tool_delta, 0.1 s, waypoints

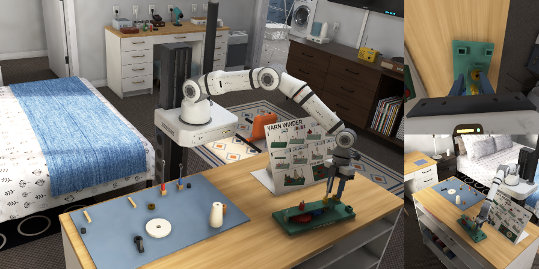R 588 860 1207, -4 97 -22, 56 -16 -82, 36. Base. Camera 1811, 4 47 88, 100 -8 0

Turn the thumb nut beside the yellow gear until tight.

R484502506500500500501 B500500500
